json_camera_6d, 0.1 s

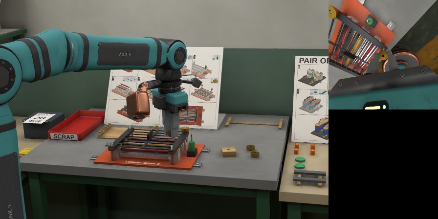R 20 63 1522, 4 96 28, 58 21 -79, 24. Camera 598, -4 -96 -28
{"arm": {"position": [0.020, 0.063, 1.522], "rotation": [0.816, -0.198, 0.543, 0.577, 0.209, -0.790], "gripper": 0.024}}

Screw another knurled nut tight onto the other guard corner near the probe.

{"arm": {"position": [0.021, 0.078, 1.525], "rotation": [0.811, -0.199, 0.550, 0.584, 0.207, -0.785], "gripper": 0.000}}
